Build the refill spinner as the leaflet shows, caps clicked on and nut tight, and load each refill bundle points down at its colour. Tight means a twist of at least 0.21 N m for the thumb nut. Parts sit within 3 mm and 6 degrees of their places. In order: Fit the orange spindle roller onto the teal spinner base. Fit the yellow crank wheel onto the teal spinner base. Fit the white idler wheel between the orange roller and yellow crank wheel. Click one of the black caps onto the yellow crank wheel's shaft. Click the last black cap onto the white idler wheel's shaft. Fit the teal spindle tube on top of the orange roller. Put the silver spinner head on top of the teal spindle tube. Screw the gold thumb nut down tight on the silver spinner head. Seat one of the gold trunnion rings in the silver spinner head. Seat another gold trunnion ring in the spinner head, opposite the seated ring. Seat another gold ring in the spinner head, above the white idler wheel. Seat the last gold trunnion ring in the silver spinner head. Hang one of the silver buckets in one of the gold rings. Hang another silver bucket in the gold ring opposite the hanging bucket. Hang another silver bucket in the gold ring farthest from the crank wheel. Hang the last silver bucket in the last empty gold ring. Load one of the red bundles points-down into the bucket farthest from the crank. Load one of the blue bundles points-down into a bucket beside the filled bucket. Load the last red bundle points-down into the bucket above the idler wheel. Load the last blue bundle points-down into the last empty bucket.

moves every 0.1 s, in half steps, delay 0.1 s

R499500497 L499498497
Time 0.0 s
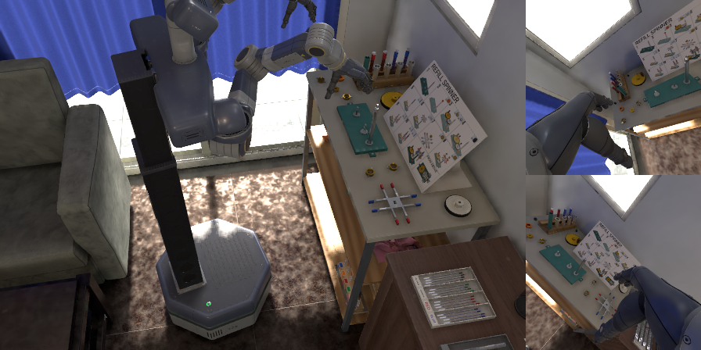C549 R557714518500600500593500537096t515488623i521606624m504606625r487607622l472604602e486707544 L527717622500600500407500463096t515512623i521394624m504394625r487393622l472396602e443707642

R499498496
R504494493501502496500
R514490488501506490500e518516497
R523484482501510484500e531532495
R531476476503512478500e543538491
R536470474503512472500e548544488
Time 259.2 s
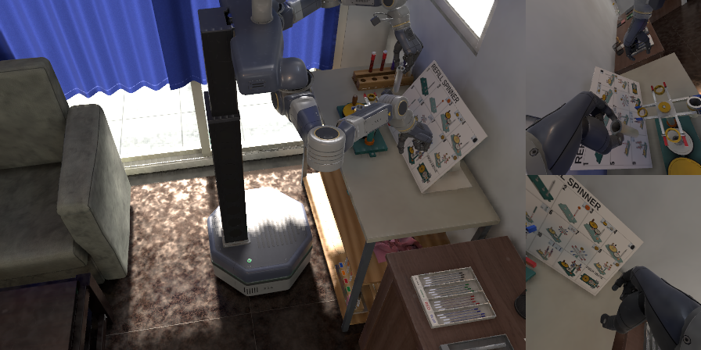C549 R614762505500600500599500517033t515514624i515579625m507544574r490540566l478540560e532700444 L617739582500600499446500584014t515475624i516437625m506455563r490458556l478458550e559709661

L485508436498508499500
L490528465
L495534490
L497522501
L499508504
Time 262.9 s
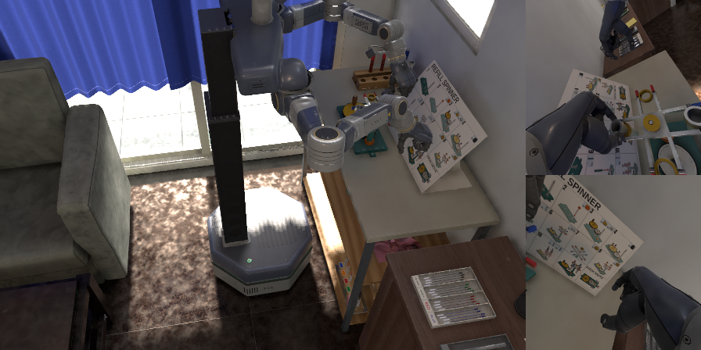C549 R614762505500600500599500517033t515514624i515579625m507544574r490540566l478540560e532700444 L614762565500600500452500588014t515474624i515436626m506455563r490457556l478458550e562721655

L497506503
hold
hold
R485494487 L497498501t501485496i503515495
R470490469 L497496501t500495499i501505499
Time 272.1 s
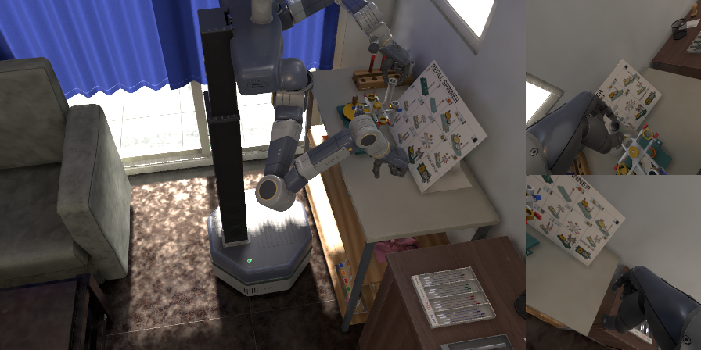C549 R589758474500600500599500517033t515514624i515579625m507544574r490540566l478540560e502750450 L601731550501600501402501521013t515473624i515435626m507455562r490458556l478458551e566691635

L490556486498498499500
L496542499e504512495
L497522503e501504498
L497506501
hold
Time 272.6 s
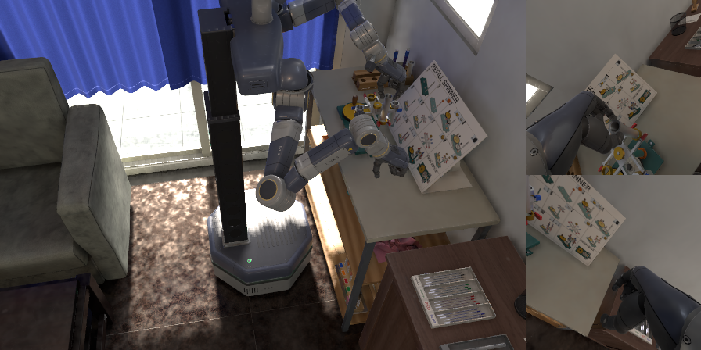C549 R589758475500600500599500517033t515514624i515579625m507544574r490540566l478540560e502751450 L600742546501600500402501520013t515473624i515435626m507455562r490458556l478458551e568695631

L497498501
hold
hold
hold
hold
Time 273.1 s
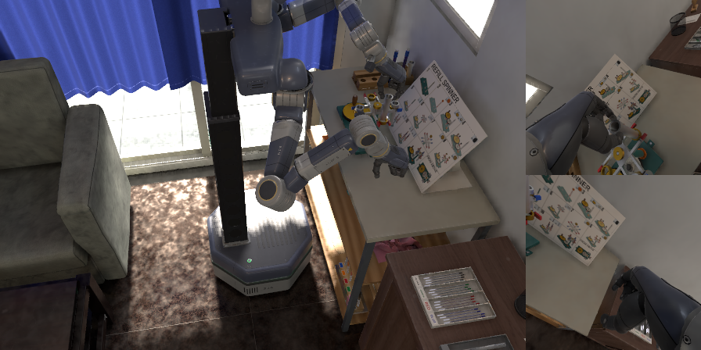C549 R589758474500600500599500517033t515514624i515579625m507544574r490540566l478540560e502751450 L600742546501600500402501520013t515473624i515435626m507455562r490458556l478458551e568696631

hold
L497498503
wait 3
L497500501501498498500
L497504501501498496500
L497506501
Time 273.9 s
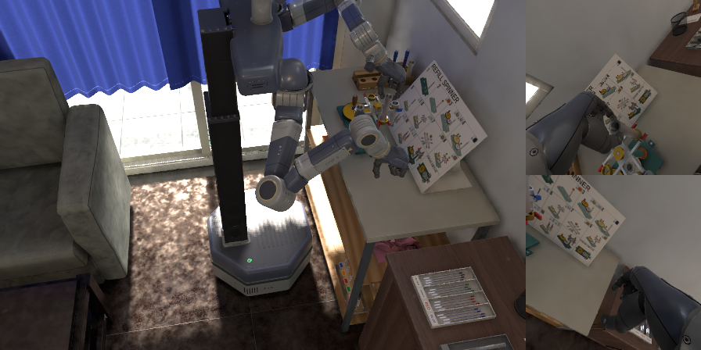C549 R589758474500600500599500517033t515514624i515579625m507544574r490540566l478540560e502751450 L600742546502600500402502519013t515473624i515435626m507455562r490458556l478458551e568695631

L497508503
L497508503
L497506503
L497504501
L497500501
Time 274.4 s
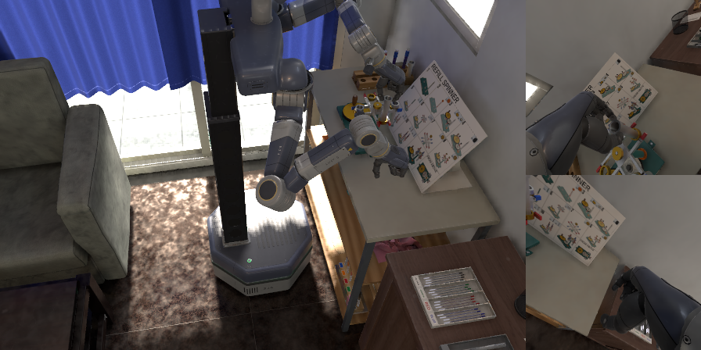C549 R589758474500600500599500517033t515514624i515579625m507544574r490540566l478540560e502751450 L600745547502600501402502519013t515473624i515435626m507455562r490458556l478458551e569696631

hold
hold
hold
L497506501
L497516501
L497534501
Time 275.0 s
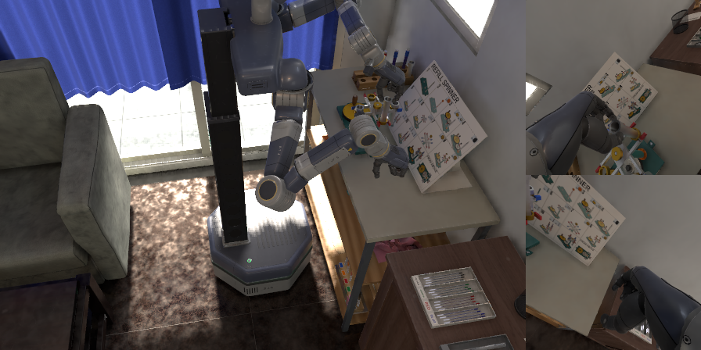C549 R588758474500600500599500517033t515514624i515579625m507544574r490540566l478540560e502751450 L600746547502600501402502519013t515473624i515435626m507455562r490458556l478458551e569697631

L497548501e505520497
L497560501e506524496
L496564501e506532500
L496556501e505528497
L497542501
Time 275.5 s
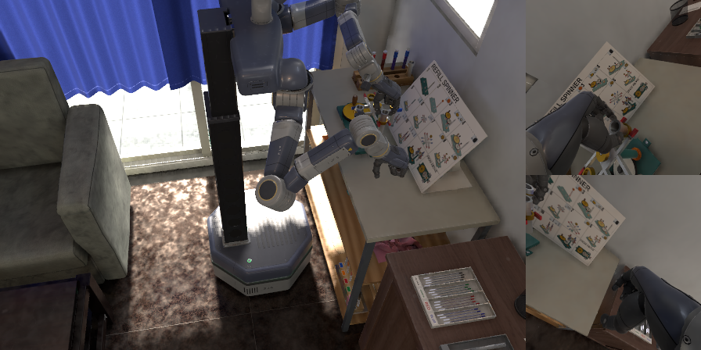C549 R589758474500600500599500517033t515514624i515579625m507544574r490540566l478540560e502751450 L600761546502600501402502519013t515473624i515435626m507455562r490458556l478458551e570703630

L497522501
hold
hold
Lt502486496i502515495
Lt501495499i501505499
